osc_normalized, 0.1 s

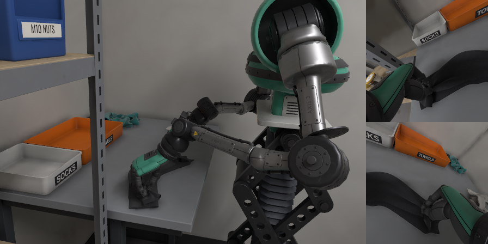R 337 -40 34, 6 11 -99, 89 -46 0, 0, tips 17 41 125, 22 48 125, 8 50 126, -12 47 122, -28 49 109. L 358 218 35, 4 -12 -99, -95 -30 0, 0, tips 15 -36 125, 21 -50 126, 2 -49 124, -12 -47 122, -27 -49 109. Base. Camera 106 942 470, 20 -94 -29, -97 -22 5

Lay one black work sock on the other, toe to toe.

[0.000, 0.000, 0.000, 0.000, 0.000, 0.000, 1.00, 0.000, 0.000, 0.000, 0.000, 0.000, 0.000, 0.000, 0.000, 0.000, 0.000, 0.000, 0.000, 0.000, 0.000, 0.000, 0.000, 0.000, 0.000, 0.000, 0.000, 0.000, 1.00, 0.000, 0.000, 0.000, 0.000, 0.000, 0.000, 0.000, 0.000, 0.000, 0.000, 0.000, 0.000, 0.000, 0.000, 0.000, 0.000, 0.000, 0.000]
